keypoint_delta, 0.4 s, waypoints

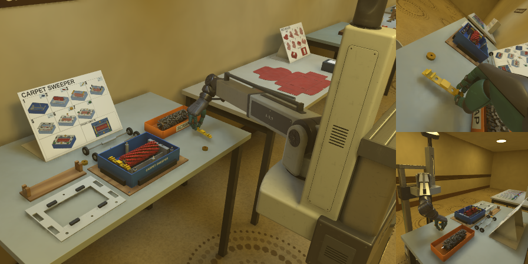R 60 872 1667, 0 100 0, -71 0 -71, 12, tips 15 34 121, 23 61 123, 6 61 122, -8 28 65, -16 31 56. Base. Camera 912, 4 48 88, 100 -8 0

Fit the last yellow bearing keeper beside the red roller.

R490449490491500494508500510t501511496i500496499m500494497r500500498l501500501 B500500500
